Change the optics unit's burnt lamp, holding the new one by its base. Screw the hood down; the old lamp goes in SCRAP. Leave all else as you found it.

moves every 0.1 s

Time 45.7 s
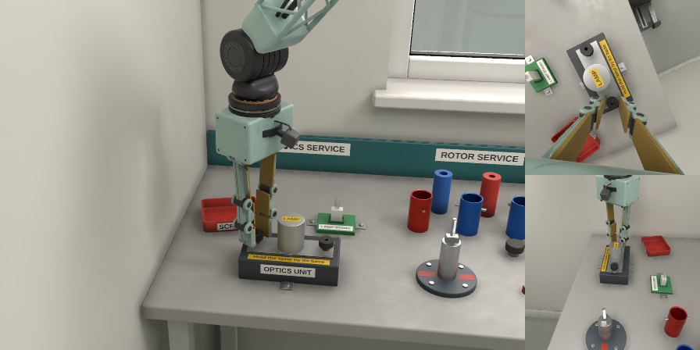C527 R496666519500600500429500430033e557505454

R500500500500541500500
R500500500500523500488
R500500500500491500500
R500500500500467500500
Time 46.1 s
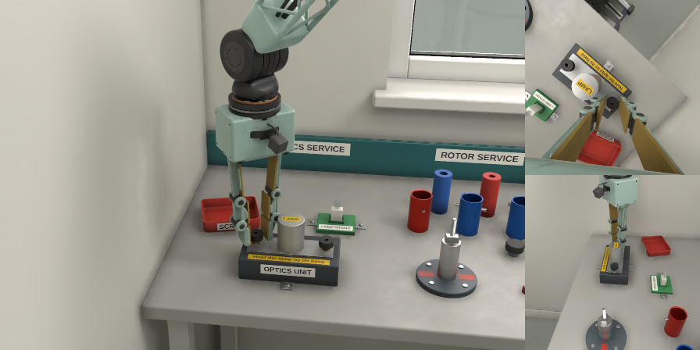C527 R496666519500600500412500453029e557505453

R500500500500459500500
R500500500500458500500
R500500500500458500500
R500500500500459500492
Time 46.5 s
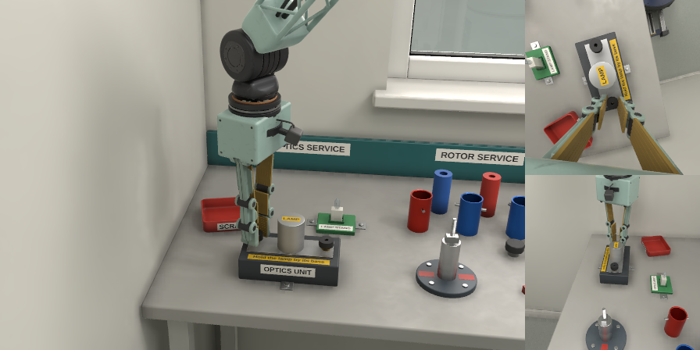C527 R496666519500600500455500411026e557505453

R500500500500459500500
R500500500500459500500
R500500500500459500500
R500500500500459500500
